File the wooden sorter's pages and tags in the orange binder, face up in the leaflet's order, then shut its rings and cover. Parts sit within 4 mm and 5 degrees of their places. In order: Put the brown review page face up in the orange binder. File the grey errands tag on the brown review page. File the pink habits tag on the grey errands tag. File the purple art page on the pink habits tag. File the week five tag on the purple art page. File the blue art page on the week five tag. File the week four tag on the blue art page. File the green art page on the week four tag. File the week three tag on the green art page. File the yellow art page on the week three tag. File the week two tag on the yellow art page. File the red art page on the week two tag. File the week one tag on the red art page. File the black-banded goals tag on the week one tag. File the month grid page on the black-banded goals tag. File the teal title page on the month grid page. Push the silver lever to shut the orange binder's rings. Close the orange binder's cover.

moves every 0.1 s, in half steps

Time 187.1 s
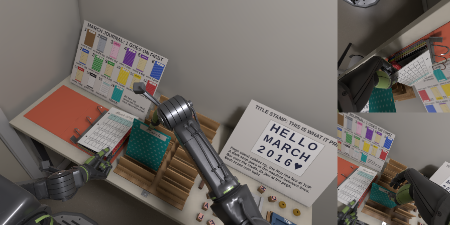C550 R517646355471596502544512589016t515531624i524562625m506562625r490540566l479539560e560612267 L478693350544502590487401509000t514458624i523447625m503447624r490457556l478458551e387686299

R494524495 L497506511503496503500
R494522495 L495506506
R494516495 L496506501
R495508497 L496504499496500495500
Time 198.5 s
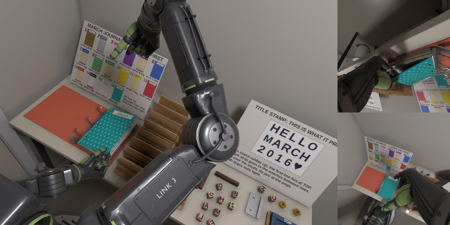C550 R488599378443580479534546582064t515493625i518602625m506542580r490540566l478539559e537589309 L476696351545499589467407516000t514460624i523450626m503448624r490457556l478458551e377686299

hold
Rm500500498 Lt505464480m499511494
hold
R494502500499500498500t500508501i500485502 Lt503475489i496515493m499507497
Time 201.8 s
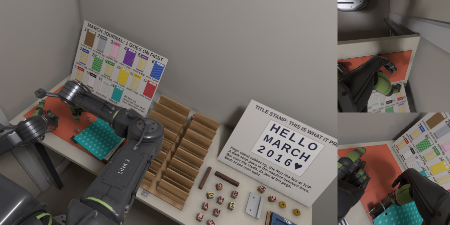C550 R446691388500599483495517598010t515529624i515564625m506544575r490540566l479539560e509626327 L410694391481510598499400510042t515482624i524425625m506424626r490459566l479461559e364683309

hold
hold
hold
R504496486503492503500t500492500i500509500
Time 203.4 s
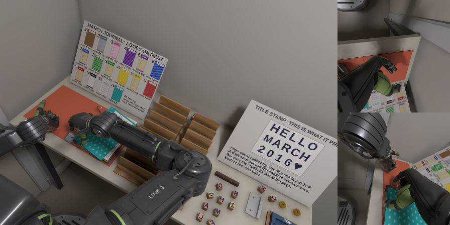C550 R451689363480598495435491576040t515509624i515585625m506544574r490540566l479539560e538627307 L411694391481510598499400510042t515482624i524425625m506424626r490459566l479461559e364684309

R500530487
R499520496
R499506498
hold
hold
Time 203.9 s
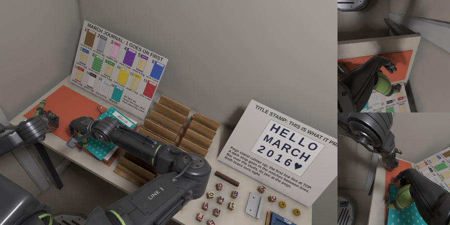C550 R451693362478597495433489574040t515509624i515585625m506544574r490540566l479539560e538629306 L411694391481510598499400510042t515482624i524425625m506424626r490459566l479461559e364684309

R499510498502496499500
R499520498
R499522498500496500500
R499518498500496500500
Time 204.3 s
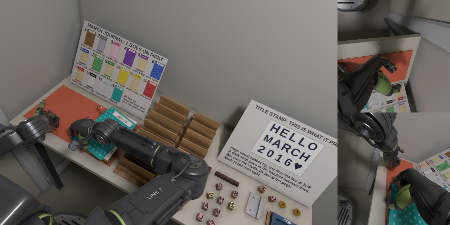C550 R452697362479598495432489572040t515509624i515585625m506544574r490540566l479539560e538630306 L411694391481510598499400510042t515482624i524425625m506424626r490459566l479461559e364684309

R504510499
R508502500
R512498499502498499500
R512498497502494499500
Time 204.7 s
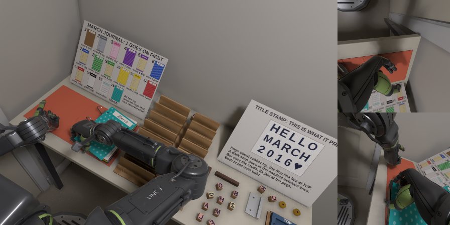C550 R453698362479598495430489571040t515509624i515585625m506544574r490540566l479539560e538630306 L411694391481510598499400510042t515482624i524425625m506424626r490459566l479461559e364684309

R509498495500494500500
R509498495500494500500
R510498493500492500500
R511498495500492500500
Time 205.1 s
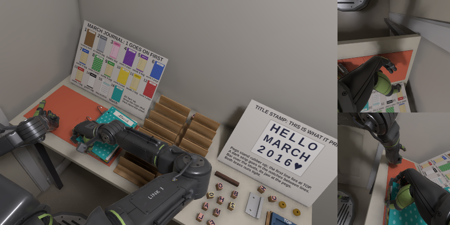C550 R455698361479598494427489567040t515509624i515585625m506544574r490540566l479539560e539628305 L411694391481510598499400510042t515482624i524425625m506424626r490459566l479461559e364684309

R509498495500494500500
R507500496499496498500
R505500496499496498500
R503498497500496500500
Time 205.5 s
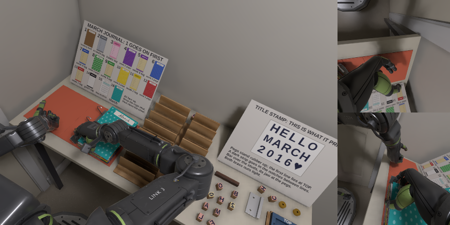C550 R457699360480598493424489564040t515509624i515585625m506544574r490540566l479539560e540628305 L411694391481510598499400510042t515482624i524425625m506424626r490459566l479461559e364684309

R503498497
hold
hold
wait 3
R498498499
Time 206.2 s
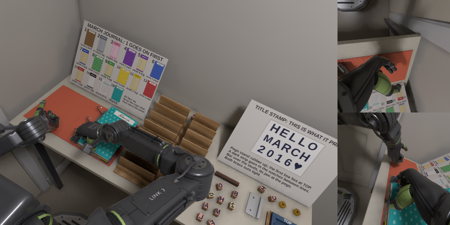C550 R458699360480598493423489563040t515509624i515585625m506544574r490540566l479539560e540628305 L411694391481510598499400510042t515482624i524425625m506424626r490459566l479461559e364684309

hold
hold
hold
R494496495
R490490495
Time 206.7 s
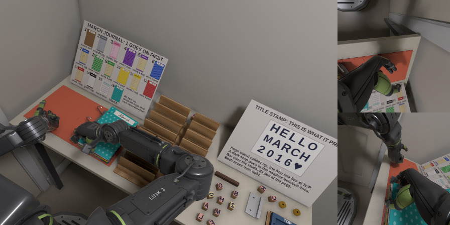C550 R457698360480598493424489563040t515509624i515585625m506544574r490540566l479539560e540628305 L411694391481510598499400510042t515482624i524425625m506424626r490459566l479461559e364684309

R493470496e502478506
R501450502501502498500
R523450514504512493500
R543466527505522488500
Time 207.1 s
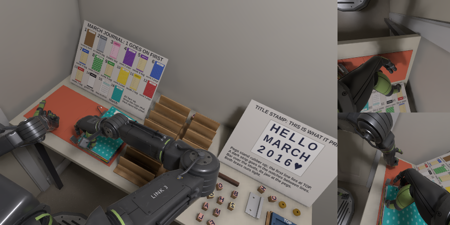C550 R460690362483599496427491568040t515509624i515585625m506544574r490540566l479539560e541621305 L411694391481510598499400510042t515482624i524425625m506424626r490459566l479461559e364684309

R554482536508528483500
R555494540507530481500
R556498542507532481500
R555500540509530481500 L499498498
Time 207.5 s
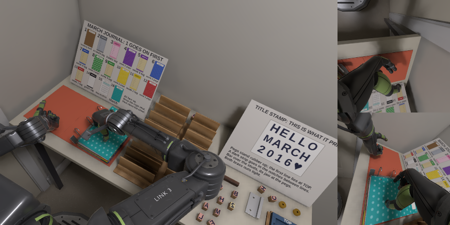C550 R473688371496600503444496583040t515509624i515585625m506544574r490540566l479539560e543620303 L411694391481510598499400510042t515482624i524425625m506424626r490459566l479461559e364684309

R555500540510530483500e501504498
R555500540508530483500e497504503
R555500540507530481500e492504509
R555500540509530481500e489506512
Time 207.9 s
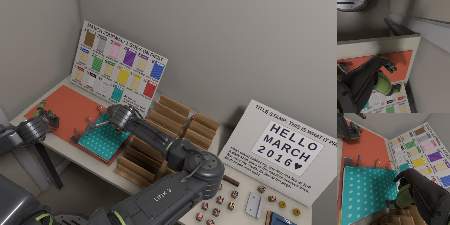C550 R486689380511599508463497593040t515509624i515585625m506544574r490540566l479539560e543620303 L411694391481510598499400510042t515482624i524425625m506424626r490459566l479461559e364684309

R553500541509530481500
R555502540509530481500
R553508541509530481500
R551514539508528483500
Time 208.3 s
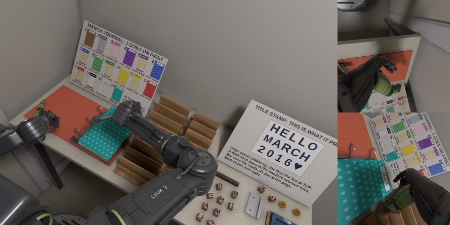C550 R499690389527596509485495599040t515509624i515585625m506544574r490540566l479539560e540623306 L411694391481510598499400510042t515482624i524425625m506424626r490459566l479461559e364684309

R532526524505518490500
R512532507503508495500
R502522499
Re495500506
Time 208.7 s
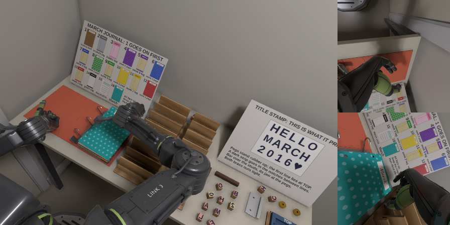C550 R503695392530595509491494599040t515509624i515585625m506544574r490540566l479539560e537627308 L411694391481510598499400510042t515482624i524425625m506424626r490459566l479461559e364684309

hold
hold
R499508496
R499518498
